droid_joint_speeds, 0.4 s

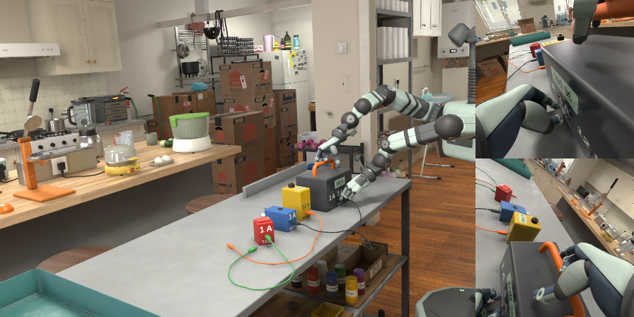R joints 117 2 51 57 53 -7 -6, 686 -71 162, 9 18 -98, 94 -34 3, 43, tips 13 1 105, 12 77 105, 6 36 61, -9 34 55. L joints 98 6 64 76 45 30 25, 642 -25 37, 31 -53 -79, -83 -56 5, 2, tips 11 -32 103, 13 -54 106, 5 -38 53, -8 -36 47. Torso joints 690. Base. Camera 1476 1534 573, -25 -95 -20, -96 27 -7

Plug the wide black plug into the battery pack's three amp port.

[0.00, 0.00, 0.00, 0.00, 0.00, 0.00, 0.00, 0.49, 0.000, 0.000, 0.000, 0.000, 0.000, 0.000, 0.000, 0.000, 0.000, 0.000, 0.000, 0.000, 0.01, 0.04, -0.02, 0.05, -0.05, 0.02, -0.03, 1.00, -0.024, 0.083, 0.048, -0.025, -0.104, 0.064, 0.000, 0.000, 0.000, 0.000, 0.000, 0.000, 0.000, 0.000, 0.000, 0.000]
